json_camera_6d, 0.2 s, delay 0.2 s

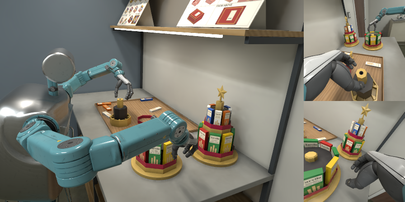R 108 198 816, -18 78 59, 87 -16 47, 34, tips 15 22 125, 21 71 126, 4 72 126. L -180 -28 1306, -22 96 -17, -93 -15 35, 55, tips 15 -12 124, 21 -81 125, 4 -82 125. Base. Camera 568, 3 -95 -32
{"right": {"position": [0.108, 0.198, 0.816], "rotation": [-0.462, -0.599, 0.655, 0.870, -0.159, 0.467], "gripper": 0.034, "thumb": [0.015, 0.022, 0.125], "index": [0.021, 0.071, 0.126], "middle": [0.004, 0.072, 0.126]}, "left": {"position": [-0.180, -0.028, 1.306], "rotation": [-0.308, -0.230, -0.923, -0.925, -0.153, 0.347], "gripper": 0.055, "thumb": [0.015, -0.012, 0.124], "index": [0.021, -0.081, 0.125], "middle": [0.004, -0.082, 0.125]}, "base": [0.000, 0.000, 0.000]}

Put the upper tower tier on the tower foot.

{"right": {"position": [0.108, 0.198, 0.816], "rotation": [-0.462, -0.599, 0.654, 0.870, -0.159, 0.467], "gripper": 0.034, "thumb": [0.015, 0.022, 0.125], "index": [0.022, 0.071, 0.126], "middle": [0.004, 0.072, 0.126]}, "left": {"position": [-0.185, 0.001, 1.301], "rotation": [-0.308, -0.230, -0.923, -0.925, -0.153, 0.347], "gripper": 0.055, "thumb": [0.015, -0.012, 0.124], "index": [0.021, -0.081, 0.125], "middle": [0.004, -0.082, 0.125]}, "base": [0.000, 0.000, 0.000]}
